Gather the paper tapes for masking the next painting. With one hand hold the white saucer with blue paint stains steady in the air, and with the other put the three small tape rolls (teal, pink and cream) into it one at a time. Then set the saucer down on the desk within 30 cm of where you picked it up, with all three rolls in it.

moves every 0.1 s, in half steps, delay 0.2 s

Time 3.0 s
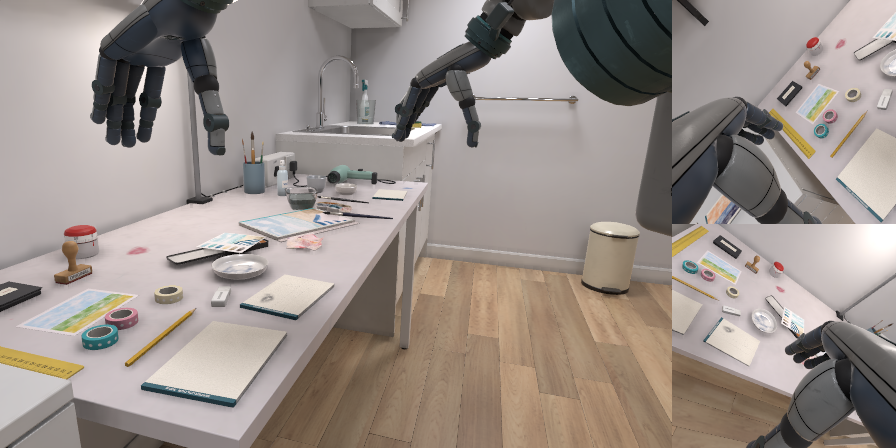C515 R540511424500600500416500554093t515490622i521603619m504605623r487605619l472601598e636422398 L462507369499600500584501445093t515510622i521397619m504395623r487394619l472398598e557421365

hold
R500504500 L500504500
R500514500e500516500 L500516500e500516500
R500530500e502532500 L500530500e502532500
R500542500e500542500 L500542500e500542500
R500552500e494542498 L500550500e496542500
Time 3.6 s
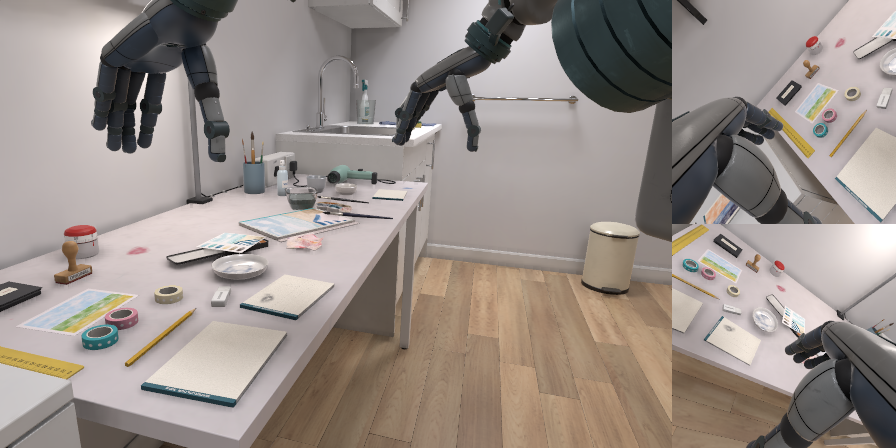C515 R540513424501600500416500554093t515490622i521603619m504605623r487605619l472601598e636423398 L462509369499600500584501445093t515510622i521397619m504395623r487394619l472398598e556422365

R500550500e494542498 L500552500e494542500
R498542500e498540500 L500544500e498540500
R500538500e500540500 L500538500e500540500
R502542500e500540500 L500540500e500540500
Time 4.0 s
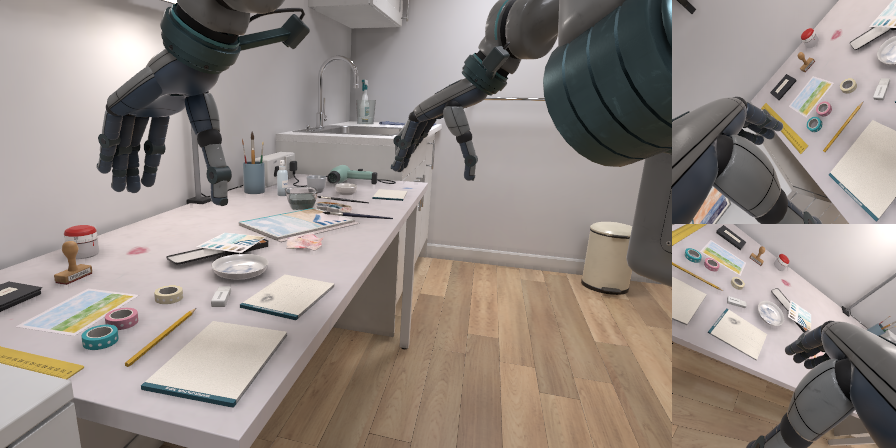C515 R540524424500600500416500554093t515490622i521603619m504605623r487605619l472601598e635432397 L462520369499600500584501445093t515510622i521397619m504395623r487394619l472398598e556431365

R500540500e500540500 L500540500e500542500
R500540500e500540500 L500538500e502540500
R500540500e500540500 L500540500e502542500
R500538500e502540500 L500538500e500540500
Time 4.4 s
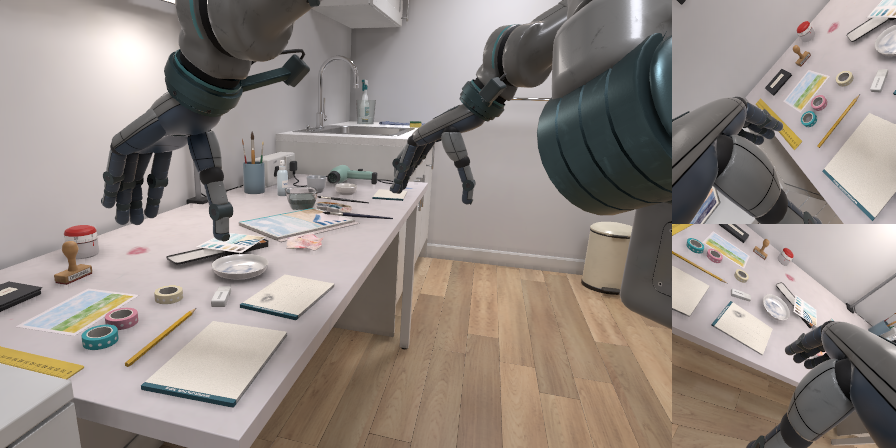C515 R540532424500600500416500554093t515490622i521603619m504605623r487605619l472601598e635441397 L462529369499600500584501445093t515510622i521397619m504395623r487394619l472398598e555440365

R500532500e504540502 L500534500e504540500
R500520500e508534504 L500520500e508534500
hold
R500500500
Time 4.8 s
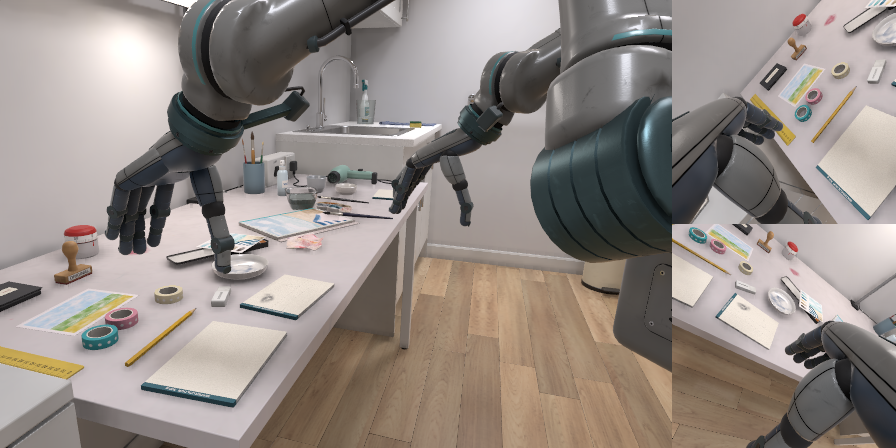C515 R540540424501600500416500554093t515490622i521603619m504605623r487605619l472601598e636449397 L462536369499600500584501445093t515510622i521397619m504395623r487394619l472398598e556449365

hold
hold
hold
hold
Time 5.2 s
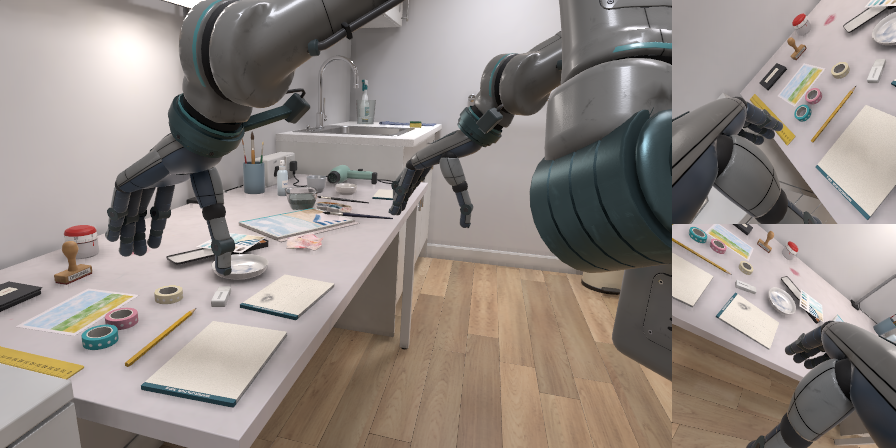C515 R540540424500600500416500554093t515490622i521603619m504605623r487605619l472601598e636451398 L462536369499600500584501445093t515510622i521397619m504395623r487394619l472398598e557451365

Li501500500r500504501
Lm501500500r500527503l501512505
Li502500500m502500500r501555491l504538505
Lr503562468l507559489
Lr504546457l508554470
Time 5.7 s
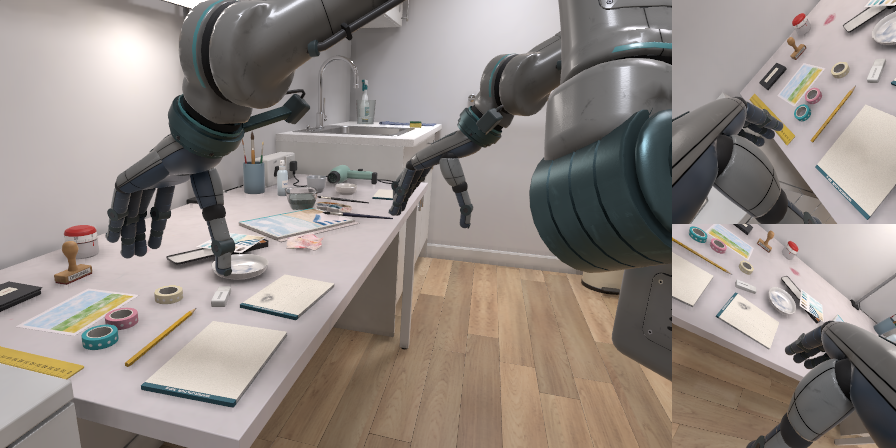C515 R540541424500600500416500554093t515490622i521603619m504605623r487605619l472601598e636451398 L462536369499600500584501445093t515510622i522397619m505395623r487411622l472405602e557451365

Lr502518472l506531472
Lr501505489
Lr500501497l502502495
R502502506500498502500t500509500i500492503m500491500r500491500l500493503 L500500506t500490500i500508503m500509500r501502494l502502494
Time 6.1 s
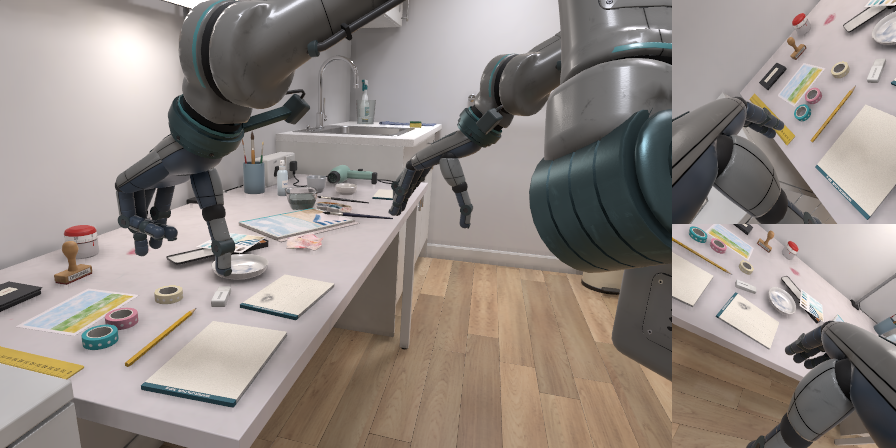C515 R540541424500600500416500554093t515490622i521603619m504605623r487605619l472601598e636451398 L462536369499600500584501445093t515510622i523397619m506395623r491467584l480466578e557451365

R506506520502494504500t500512500i500489503m500488500r500488500l500492504 L500498520500504500500t500488500i500511503m500512500
R507510534504490508500t500511500i500489503m500488500r500489500 L499496540500508500500t500489500m500512500e500494490
R511514546504488512500t500511500i500489502m500488500r500490499l500497502 L499494564500512500500t500489500i500509502m500512500e498494490
R513514550504488512500t500512500i500490501m500488500r500489500l501495502 L499494582500516500500t500488500i500513501m500512500e498506508
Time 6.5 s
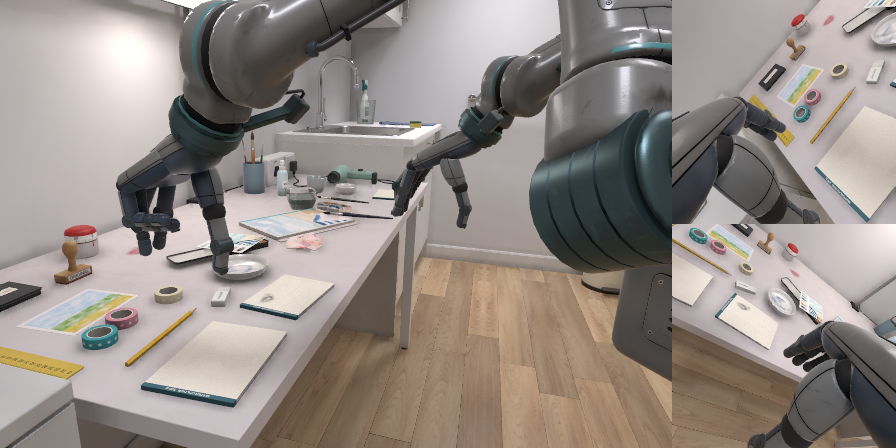C515 R540541426499600501415499552085t515497622i521597621m504598623r488598620l472596601e637452399 L462536370499600500583501444084t515502622i523403621m506402623r492468579l482468572e557451366

R513514552504486512500t500510500i500487501m500488500r500489500l501493503 L496494594500518500500t500490500i500516501m500512500e498514520
R511516552506486514500t500507500i500488500m500488500r500488500l501492503 L496496602500520500500t500493500m500512500e486506510
R511516552506486514500t500505500i500490500m500488500r500488500l500492502 L498500604500520500500t500495500i500509500m500507500e478502508
R511514550506486514500t500505500i500493500m500487500r500488500l500490502 L496506604500520500500t500495500i500503500m500506500e476510518
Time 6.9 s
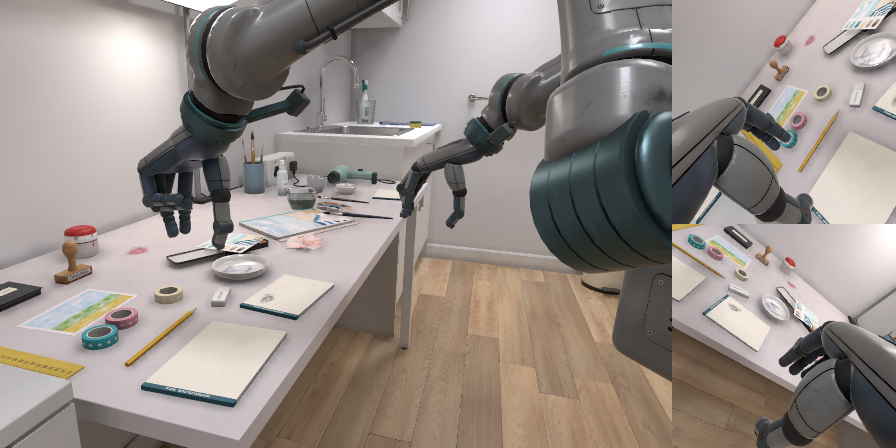C515 R542544436490599503410490543057t515511622i521583623m504583623r488584620l472590604e643457407 L462535387499600500577501436056t515489622i523418623m506417623r492468578l482468571e556452367

R513514550504486512500t500506500i500488500m500489500r500488500l500491502 L498514602500520500500t500494500i500503500m500504500
R511514552504486512500t500507500i500493500m500494500r500494500l500493501 L498518602502520500500t500501500i500503500m500502500
R513516554504486512500t500508500i500493500m500496500r500495500l500488501 L498526602502520500500t501489497i500510498m500508497r500501498l501500498
R511516550506486514500t500509500l500491500 L496534598500518500500t500496500i500501500m501500500r499500500l500499500
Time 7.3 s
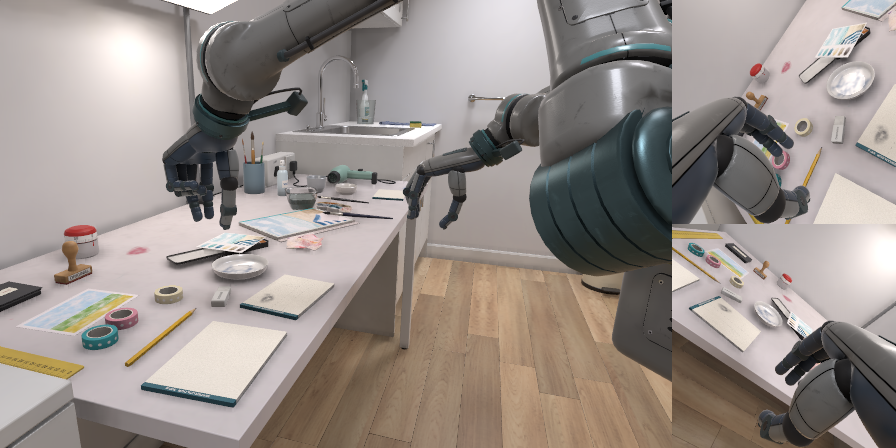C515 R544547447479598505408479533037t515517622i521571623m504568623r488570620l472578607e652468418 L461536410500600499566500425042t515482622i523426623m506426623r492468578l482468571e552455371

R513516550506486514500t500507498i500494499m500497499l500493500 L496540596500518500500t500489498i500504499m500505499r500500499l501500499
R513516550504488512500t500503500i500499500m500500499 L496544594502516500500t499501501i500495501m500497501r500500501l500499501e459540531
R511514546504488510500t500507498i500497499m500499499 L498548594502514500500e461544531
R507510534504490508500t502517495i499492498m500496499 L497550592502512500500
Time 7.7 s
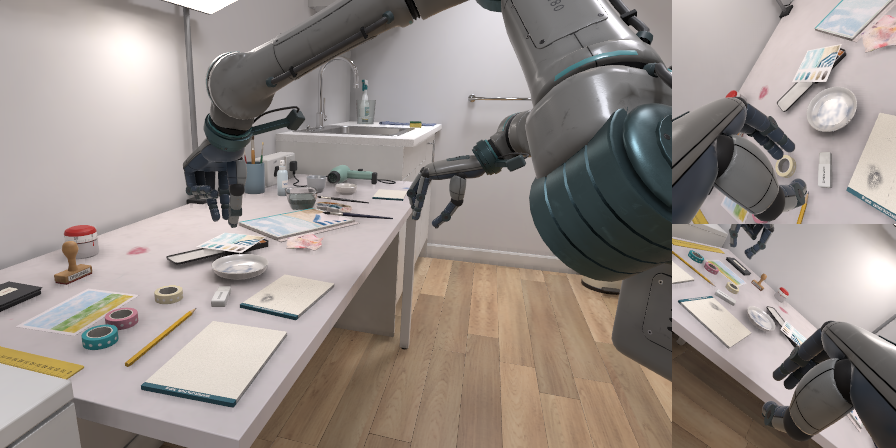C515 R547550458469595506408469522022t515527622i521564623m504564623r488565620l472567608e664488428 L461543432500600499554499416031t516476621i523431623m506430622r491469577l482468570e545462380

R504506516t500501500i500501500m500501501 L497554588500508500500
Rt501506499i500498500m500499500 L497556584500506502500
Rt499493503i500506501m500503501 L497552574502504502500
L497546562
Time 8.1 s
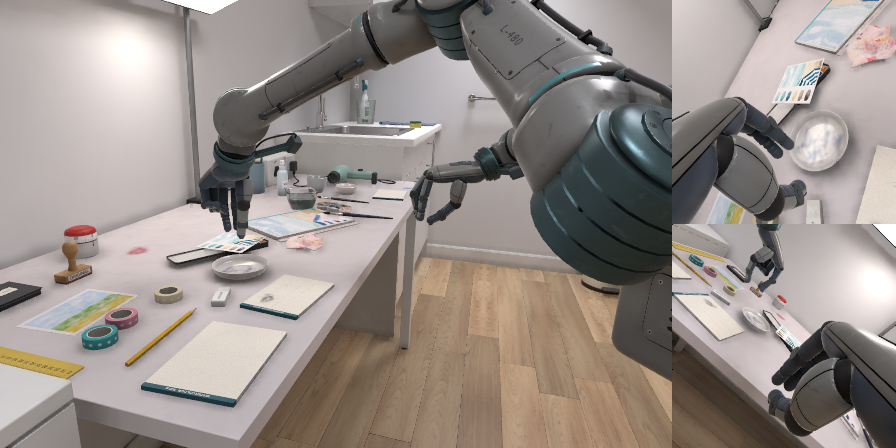C515 R548552466464593506408463515006t516538619i521558622m504561622r488565620l472566608e667502431 L461554452501600499547499411034t515477622i523427623m506428623r492469578l482467570e537475388

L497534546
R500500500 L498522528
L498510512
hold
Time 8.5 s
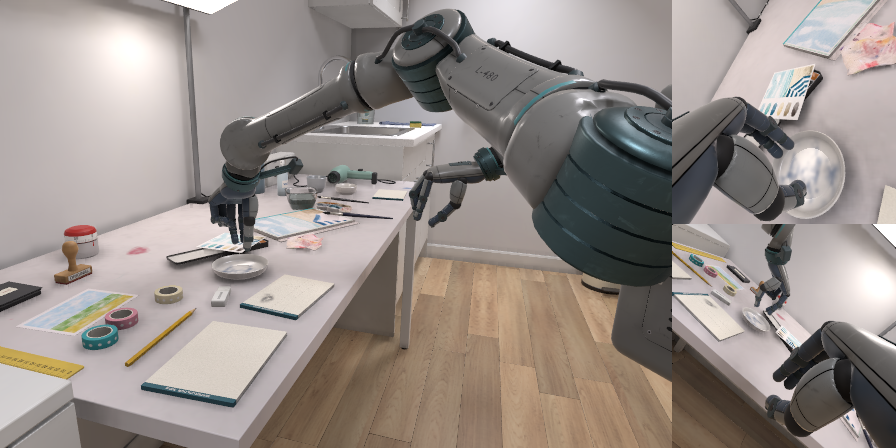C515 R548552466464593506408463515017t515532622i521563623m504564623r488565620l472566608e667502431 L461564467501600500545499411035t515477622i523427623m506428623r492469578l482467570e533489394

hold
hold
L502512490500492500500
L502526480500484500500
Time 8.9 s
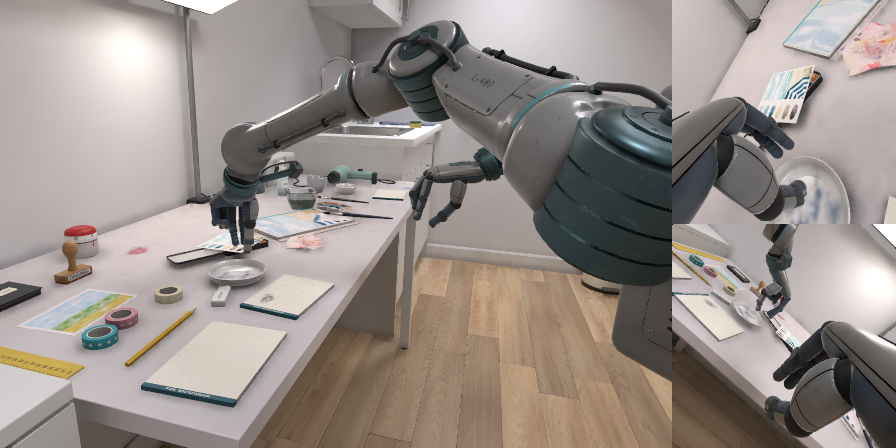C515 R548552466464593506408463515017t515532622i521564623m504564623r488565620l472566608e667502431 L460565468500600500545500411035t515477622i523427623m506428623r492469578l482467570e532490394

L504534474500480500500
L504538476500482500500e518502504
L504538482498488502500e506502502
L502532490e500506502
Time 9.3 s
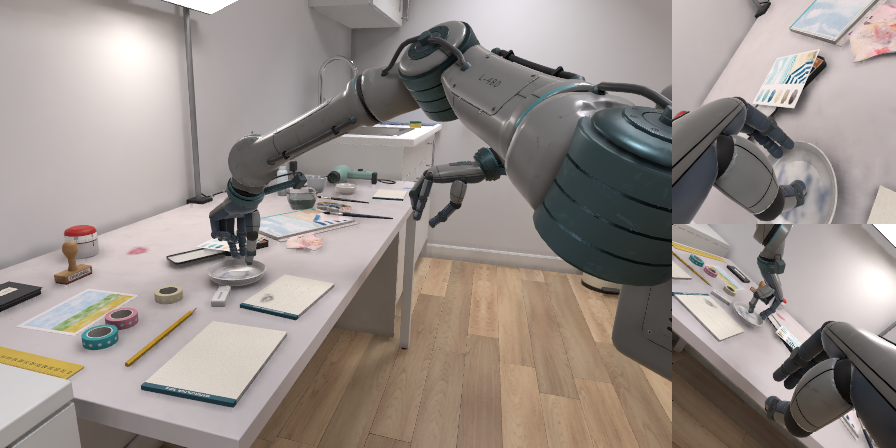C515 R548552466464593506408463515017t515532622i521564623m504564623r488565620l472566608e667502431 L461570463500600500555500416035t515477622i523427623m506428623r492469578l482467570e535490395

L500516494500498500500
hold
L500500500
hold
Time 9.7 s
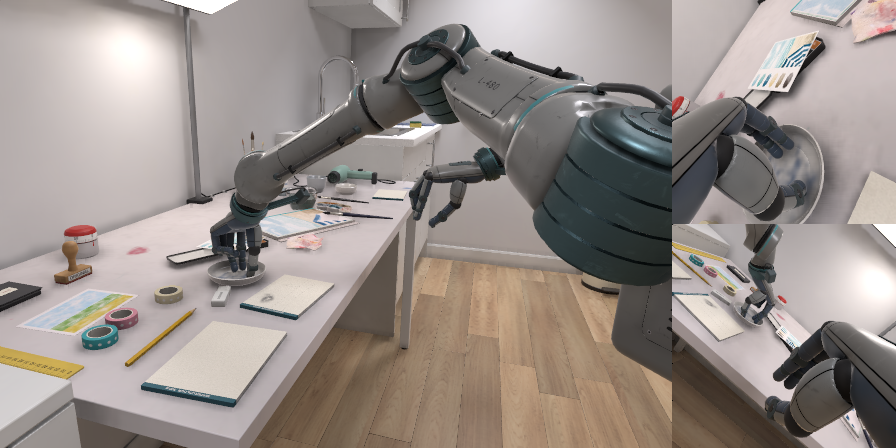C515 R548552466464593506408463515017t515532622i521564623m504564623r488565620l472566608e667502431 L461576461500600500558500419035t515477622i523427623m506428623r492469578l482467570e536490395

L500500502
L508500506
L518500510
L524500516500502500500
L526500522500506500500
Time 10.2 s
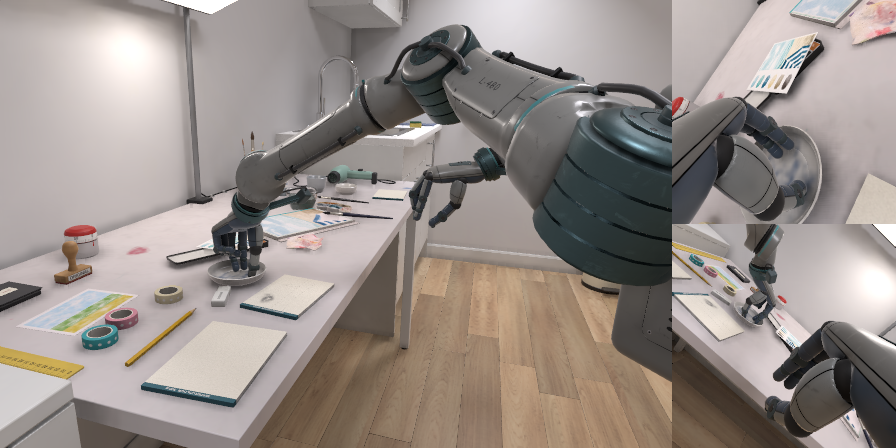C515 R548552466464593506408463515017t515532622i521564623m504564623r488565620l472566608e667502431 L463576463500600500558500419034t515477622i523428623m506428623r492469578l482467570e537491395

L528502530500510500500
L531502537500514500500i501499499
L533500543500518500500
L535500543500518500500
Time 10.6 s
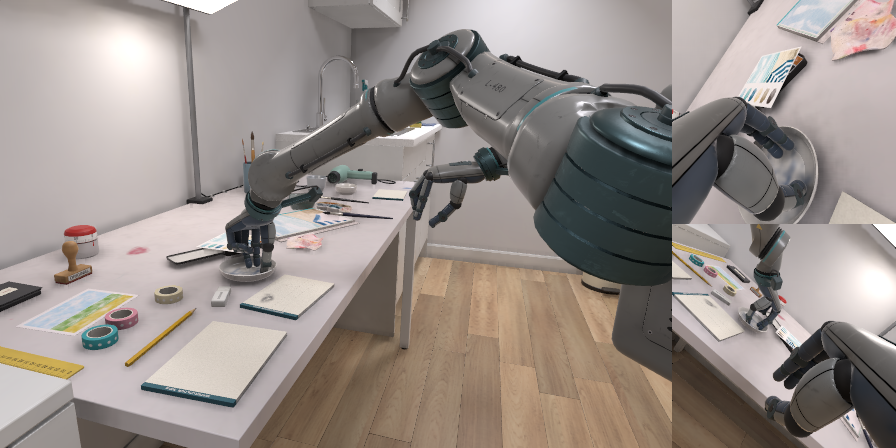C515 R548552466464593506408463515017t515532622i521564623m504564623r488565620l472566608e667502431 L469576469500600500553500415034t515477622i523428623m506428623r492469578l482467570e540492396

L539502539500518500500
L543500535500520500500i500499501
L548500527500520498500
L550502515500518498500
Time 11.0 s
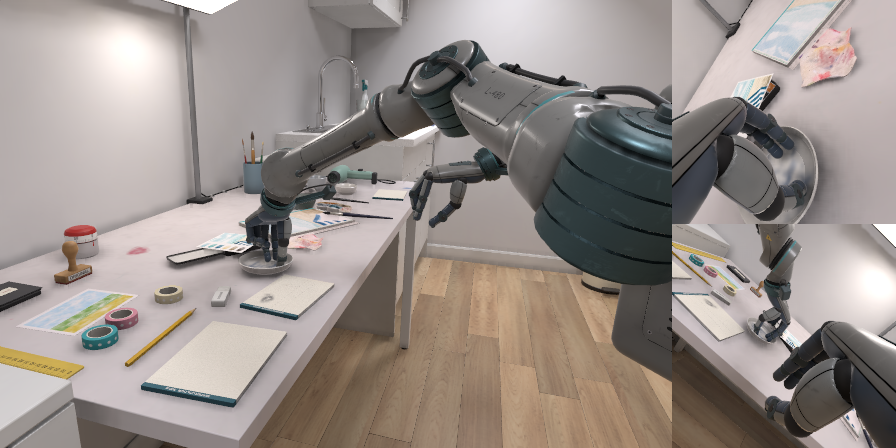C515 R548552466464593506408463515017t515532622i521564623m504564623r488565620l472566608e667502431 L476576476500600500542500409034t515477622i524428622m506428623r492469578l482467570e540495397

L554502505500518500500e514474494
L554500497500518500500e510464490
L554502491500516498500i500499500e504462488
L552502489500516498500e498460484
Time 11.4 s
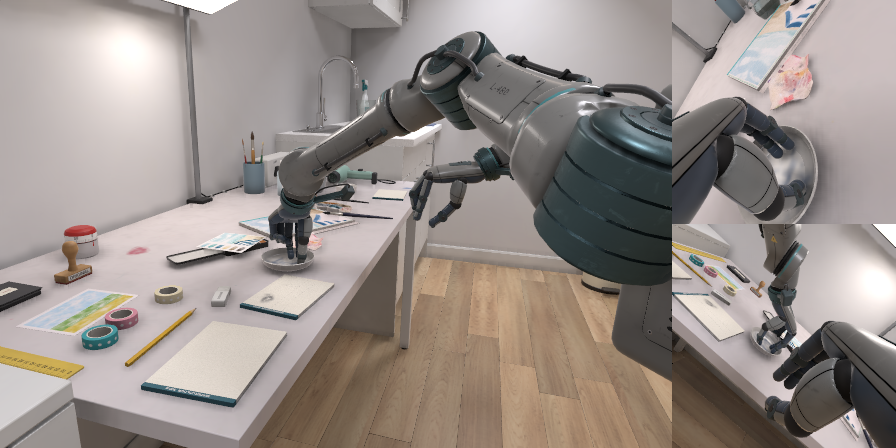C515 R548552466464593506408463515017t515532622i521564623m504564623r488565620l472566608e667502431 L488576479500600500529500404034t514476622i524428623m506428623r492469578l482467570e543492397

L552502489500516500500t501502500e496462484
L550500491500514500500e500468486
L540500493500512498500
L528502494500508498500
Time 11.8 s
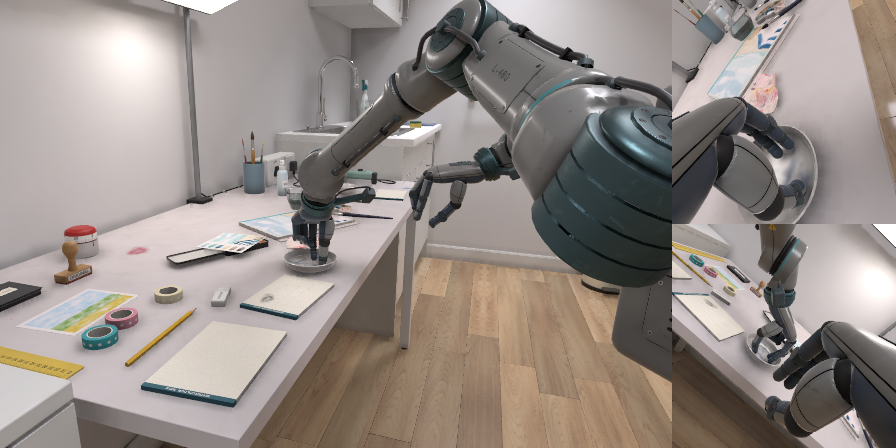C515 R548552466464593506408463515017t515532622i521564623m504564623r488565620l472566608e667502431 L499576477499600500517500401034t515476622i523428623m506428623r492469578l482467570e543484394

L514502496
L504502498498502500500
L500502500
hold
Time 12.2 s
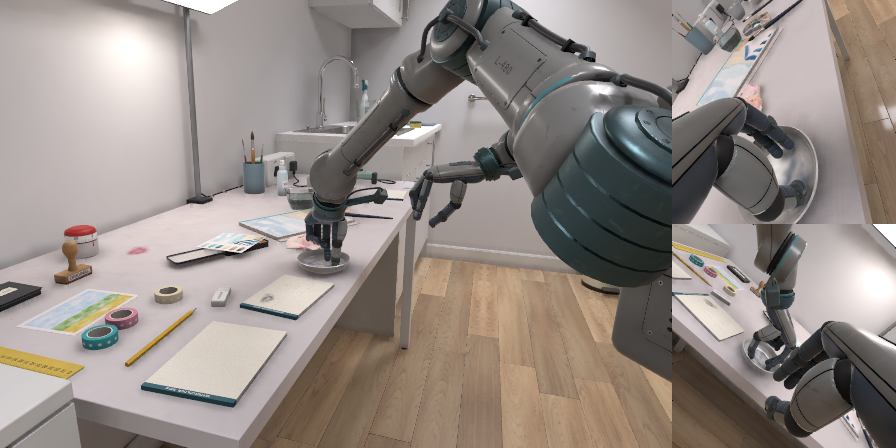C515 R548552466464593506408463515017t515532622i521564623m504564623r488565620l472566608e667502431 L504576476500600500512500401034t515477622i524428623m506428623r492469578l482467570e544480392

L500498500t500501501
L496486500
L490470500
L484456494500498500500
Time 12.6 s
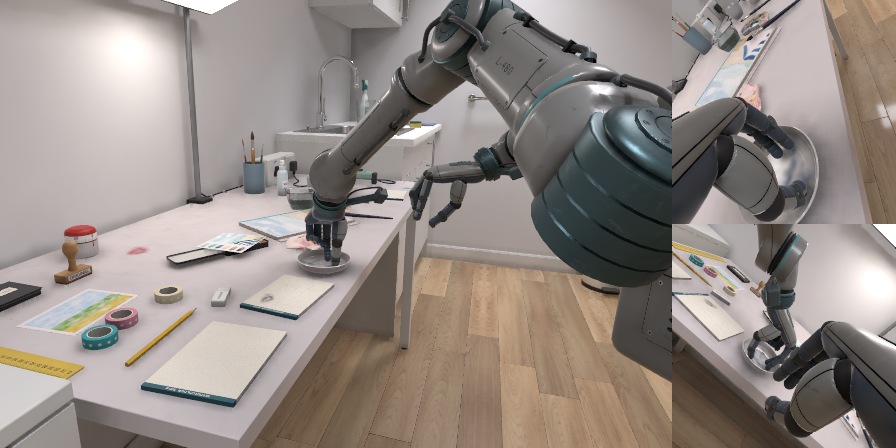C515 R548552466464593506408463515017t515532622i521564623m504564623r488565620l472566608e667502431 L504575476500600500512500401035t515478622i524427623m506428623r492469578l482467570e544480392

L476450484500494500500t500499500
L463448465500488500500
L447450449500484500500t500505500i500495500m500494501
L437460439500480500500t500514500i500486500m500486501e488458472
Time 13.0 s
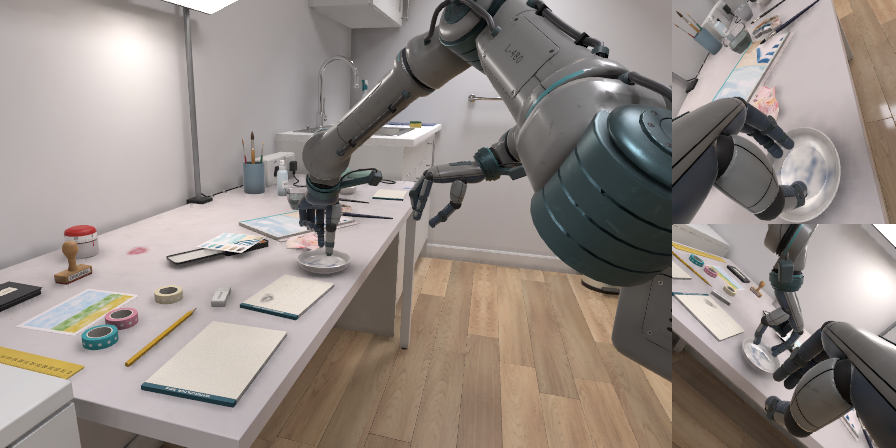C515 R548552466464593506408463515017t515532622i521564623m504564623r488565620l472566608e667502431 L499564472500600500516500401035t515478622i524427623m506428623r492469578l482467570e546474389

L431470433500476500500m500487500
L429480431500472500500t500509499
L427488431500472500500
L427494431500472500500
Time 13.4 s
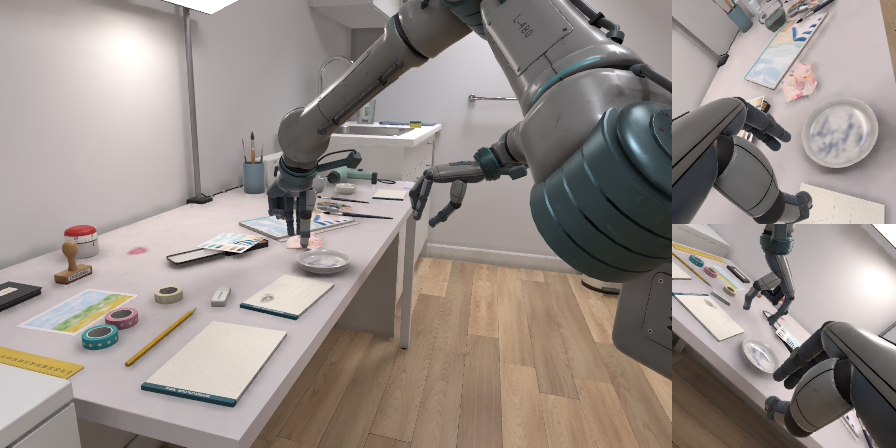C515 R548552466464593506408463515017t515532622i521564623m504564623r488565620l472566608e667502431 L486558459500600500531500405060t515490623i524414623m506415623r492469578l482467570e544468385

R498500500 L425500429498472500500e478490486
R486504502500500502500 L425500431498470500500e476494488
R472510504500500504500 L427498433500470502500
R460518505502500504500 L427498431500470502500
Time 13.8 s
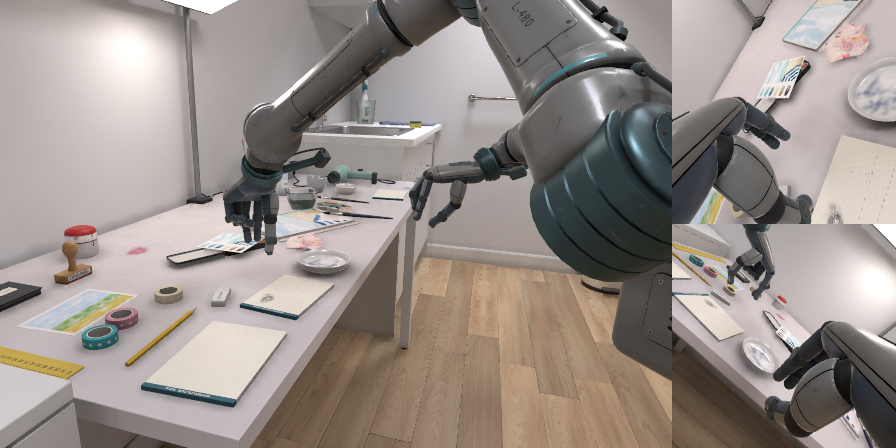C515 R548552466463593506408463515017t515532622i521564623m504564623r488565620l472566608e667502431 L470557444501600500550500414063t515491622i524413623m506414623r492469578l482467570e540465381

R452520505502500506500 L425500431500470500500
R450520507 L425500431498470500500
R450520507502500506500 L425500429498472502500e472508498
R452522507502500506500 L427504431500474502500e462506491
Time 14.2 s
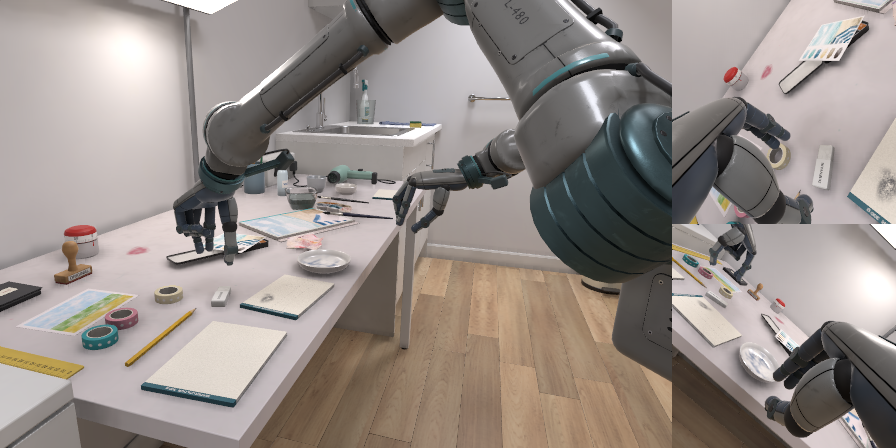C515 R539556467460591506410460515017t515532622i521564623m504564623r488565620l472566608e660505433 L454557429501600500569500427063t515491622i524413623m506414623r492469578l482467570e536464380

R452520507502500506500 L427510433500476500500e458512493
R450520505 L427520433500480500500e450516491
R452520505500502506500 L431530435500486500500e444518485
R458518505 L437536439500492502500e440518477
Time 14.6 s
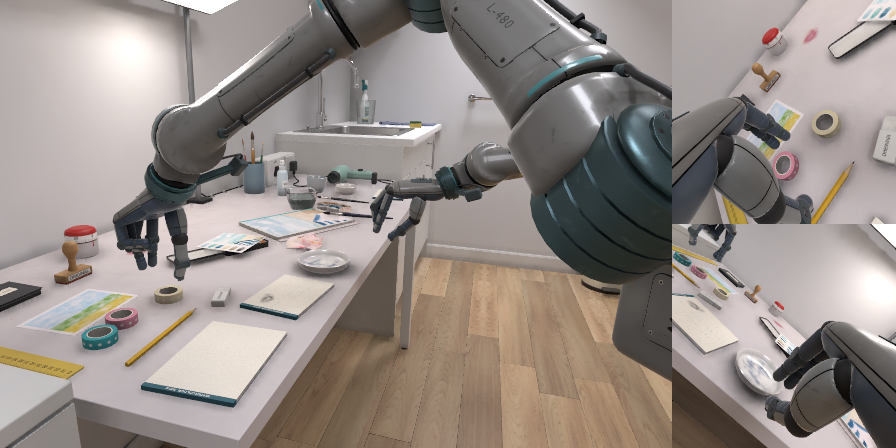C515 R528560469457590507411456514017t515532622i521564623m504564623r488565620l472566608e650511434 L437558414500600500581500442063t515491622i524413623m506414623r492469578l482467570e528467379

R466514505502500504500 L447538449500496502500e442518475
R482508504 L461532461e452516477
L474522476e468512483
R502500500 L490510490e484506492
